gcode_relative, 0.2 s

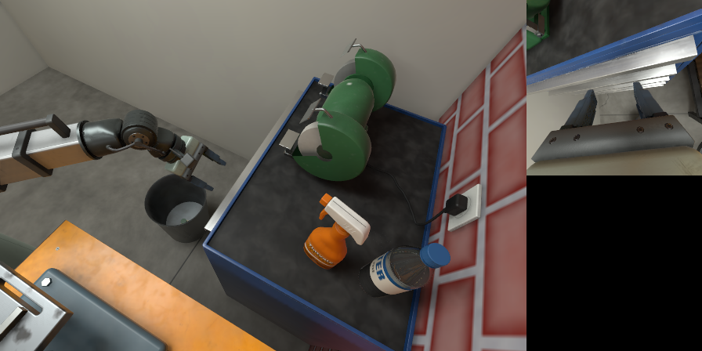R 547 -613 899, 29 -55 -78, -95 -5 -32, 66. Camera 268 -871 1488, 49 20 -85, 46 -89 6

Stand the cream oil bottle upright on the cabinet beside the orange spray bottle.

G91 G1 X4.1 Y27.5 Z-39.3 A0.7 B-0.8 C-0.3 S66.4
